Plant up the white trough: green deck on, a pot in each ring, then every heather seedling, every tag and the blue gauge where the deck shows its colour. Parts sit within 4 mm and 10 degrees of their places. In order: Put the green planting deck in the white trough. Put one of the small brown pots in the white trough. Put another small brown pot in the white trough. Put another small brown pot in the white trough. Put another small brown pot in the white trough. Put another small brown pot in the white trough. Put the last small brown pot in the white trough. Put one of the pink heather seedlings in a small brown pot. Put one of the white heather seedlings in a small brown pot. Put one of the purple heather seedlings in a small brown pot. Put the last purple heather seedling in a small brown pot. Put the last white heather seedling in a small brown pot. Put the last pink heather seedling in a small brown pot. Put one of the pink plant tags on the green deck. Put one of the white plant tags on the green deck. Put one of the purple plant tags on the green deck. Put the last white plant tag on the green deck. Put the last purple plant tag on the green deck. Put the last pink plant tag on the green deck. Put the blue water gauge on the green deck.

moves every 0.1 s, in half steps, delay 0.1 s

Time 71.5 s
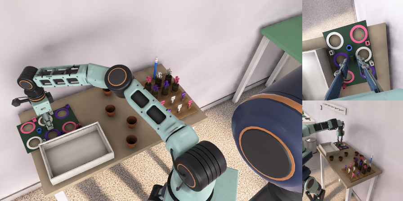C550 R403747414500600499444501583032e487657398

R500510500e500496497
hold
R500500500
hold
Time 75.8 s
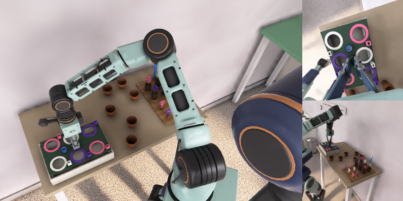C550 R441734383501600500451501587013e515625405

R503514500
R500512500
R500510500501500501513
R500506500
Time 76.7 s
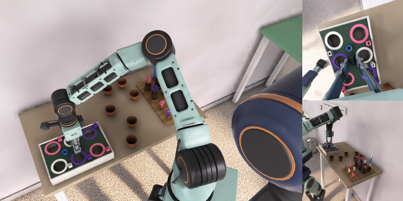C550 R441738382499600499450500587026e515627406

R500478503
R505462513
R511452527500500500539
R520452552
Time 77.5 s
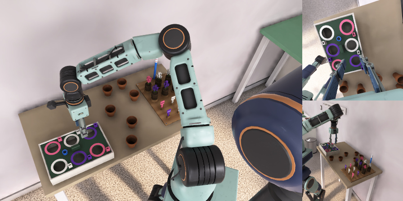C550 R447724398499600499450500587058e528621407

R537494598
R537498598
R540500601
R540504601501502499500
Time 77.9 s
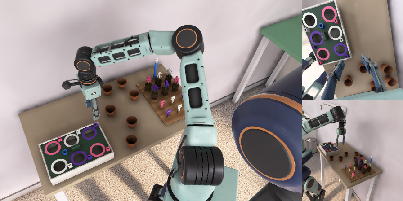C550 R456722423499600499450501587065e540625411

R538506599
R537508598501500499500
R537512598
R538514599
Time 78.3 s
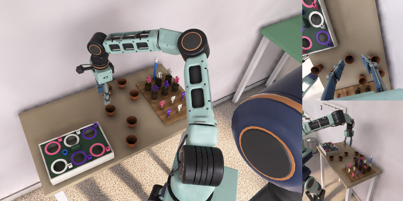C550 R464723442500600498450501587065e543630414

R538516599
R538520594
R534522590
R531524581
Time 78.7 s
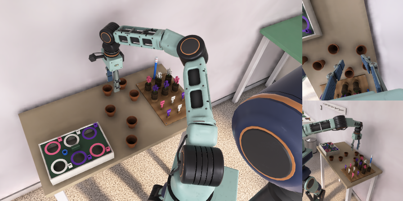C550 R472727463500600498450501587065e544638417

R525526570
R520528555
R514528541
R508524524
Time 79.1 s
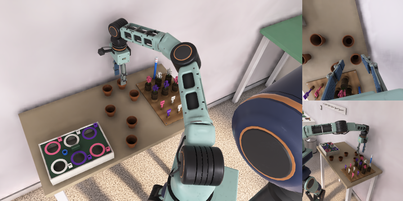C550 R478733479499600498450502587065e540648419

R502518510
R500510503
R500502500
hold
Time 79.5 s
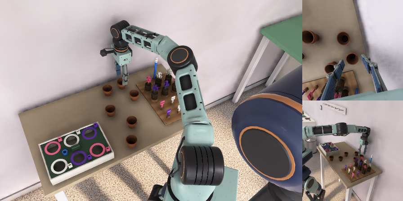C550 R479737482499600499450501587065e538651419

hold
hold
R501508499
R501516499
R501522499501500499500
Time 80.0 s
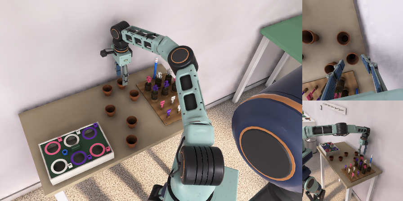C550 R480738482500600499450501587065e538651419

R501520499
R499516499
R500510500
R500506500
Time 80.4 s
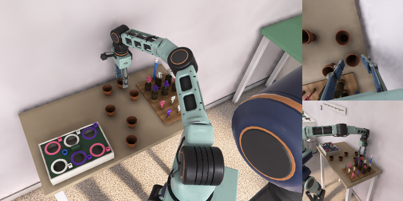C550 R480742481500600500450500587065e538653420

hold
hold
R500498500500500500479
hold
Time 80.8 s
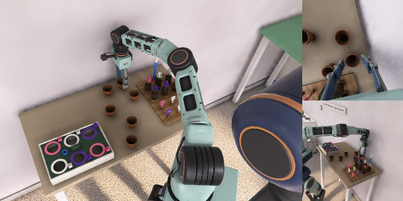C550 R480743481500600500450500587065e538653420

hold
hold
hold
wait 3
R500490500
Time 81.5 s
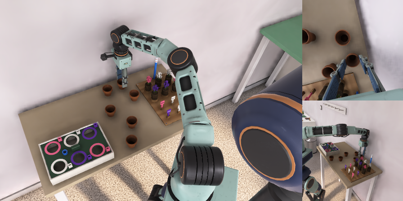C550 R480742481500600500450500587049e538653420

R499478499
R493456490
R487442479
R475432460
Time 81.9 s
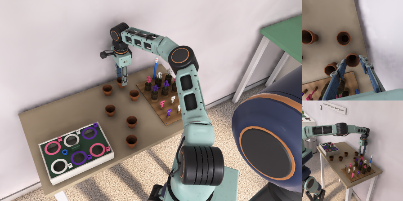C550 R479737481500600500450500587049e539650419

R463432440
R453440425
R448454418497500500500
R445464412
